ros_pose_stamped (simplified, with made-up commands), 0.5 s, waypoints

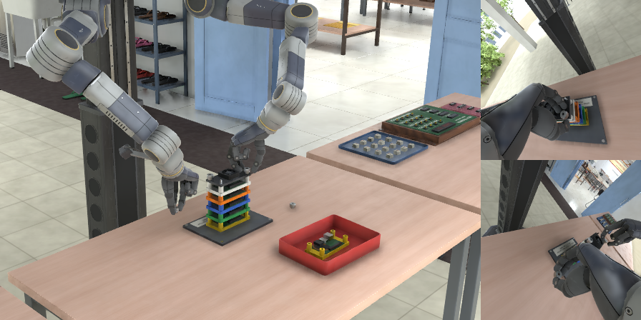R 387 -191 918, 0 0 -100, -46 89 0, 9, tips 15 34 124, 25 58 125, 6 58 125, -10 43 56, -22 42 51. L 408 47 963, 1 0 -100, 91 41 1, 22, tips 15 -28 124, 24 -65 125, 6 -65 125, -10 -40 63, -22 -39 57. Base. Camera 1613 -1261 1686, -64 68 -37, 72 69 1
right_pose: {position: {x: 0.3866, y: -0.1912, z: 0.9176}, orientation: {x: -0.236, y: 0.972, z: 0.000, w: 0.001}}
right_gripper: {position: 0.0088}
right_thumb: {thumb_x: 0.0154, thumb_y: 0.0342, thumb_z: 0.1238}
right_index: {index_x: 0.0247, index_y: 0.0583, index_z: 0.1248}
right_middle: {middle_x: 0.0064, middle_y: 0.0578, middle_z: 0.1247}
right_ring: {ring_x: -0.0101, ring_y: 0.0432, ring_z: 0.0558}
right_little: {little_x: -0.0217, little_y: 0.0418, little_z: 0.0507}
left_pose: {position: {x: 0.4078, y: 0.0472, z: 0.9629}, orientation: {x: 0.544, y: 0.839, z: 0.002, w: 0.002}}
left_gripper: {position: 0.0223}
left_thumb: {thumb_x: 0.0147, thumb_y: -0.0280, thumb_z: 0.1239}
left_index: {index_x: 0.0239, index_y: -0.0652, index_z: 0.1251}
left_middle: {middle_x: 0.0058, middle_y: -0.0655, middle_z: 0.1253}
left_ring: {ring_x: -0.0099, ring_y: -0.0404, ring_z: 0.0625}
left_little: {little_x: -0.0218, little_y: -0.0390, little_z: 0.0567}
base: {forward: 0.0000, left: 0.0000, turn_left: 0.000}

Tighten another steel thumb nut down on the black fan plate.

right_pose: {position: {x: 0.3863, y: -0.1903, z: 0.9179}, orientation: {x: -0.236, y: 0.972, z: 0.000, w: 0.001}}
right_gripper: {position: 0.0000}
right_thumb: {thumb_x: 0.0167, thumb_y: 0.0460, thumb_z: 0.1199}
right_index: {index_x: 0.0234, index_y: 0.0531, index_z: 0.1230}
right_middle: {middle_x: 0.0060, middle_y: 0.0513, middle_z: 0.1219}
right_ring: {ring_x: -0.0100, ring_y: 0.0428, ring_z: 0.0558}
right_little: {little_x: -0.0210, little_y: 0.0416, little_z: 0.0510}
left_pose: {position: {x: 0.4067, y: 0.0490, z: 0.9630}, orientation: {x: 0.035, y: 0.999, z: -0.001, w: 0.001}}
left_gripper: {position: 0.0216}
left_thumb: {thumb_x: 0.0148, thumb_y: -0.0278, thumb_z: 0.1239}
left_index: {index_x: 0.0239, index_y: -0.0646, index_z: 0.1251}
left_middle: {middle_x: 0.0069, middle_y: -0.0655, middle_z: 0.1248}
left_ring: {ring_x: -0.0098, ring_y: -0.0404, ring_z: 0.0657}
left_little: {little_x: -0.0208, little_y: -0.0390, little_z: 0.0590}
base: {forward: 0.0001, left: 0.0000, turn_left: 0.000}
